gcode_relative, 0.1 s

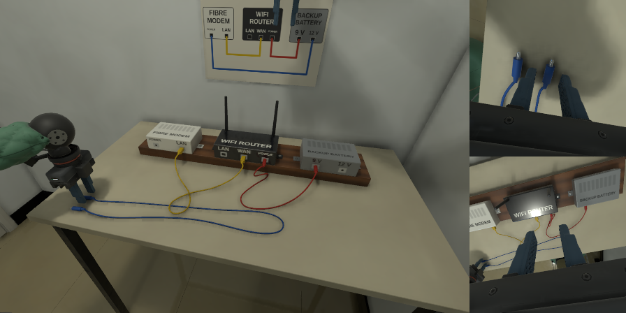R 832 145 442, 0 0 -100, 12 -99 0, 32. L 445 605 22, -1 -1 -100, 97 24 -1, 32. Camera 142 36 503, 76 27 -59, 34 -94 0

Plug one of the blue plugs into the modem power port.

T1 G91 G1 X0.0 Y0.1 Z0.0
T2 G91 G1 X-0.2 Y0.5 Z-1.2
